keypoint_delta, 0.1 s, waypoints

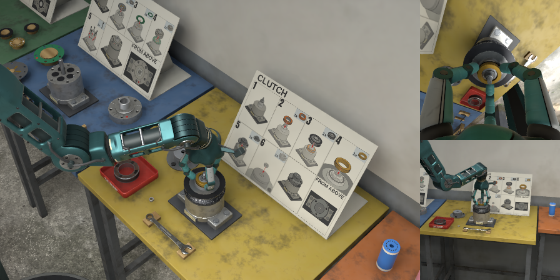R -15 1214 1026, -1 100 0, -67 -1 -74, 45, tips 0 -33 152, 26 15 152, -27 15 152. Camera 2177, 0 72 69, 100 0 0

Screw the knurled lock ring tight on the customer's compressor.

R501500500471500510529500489t500500500i498499500m500500500
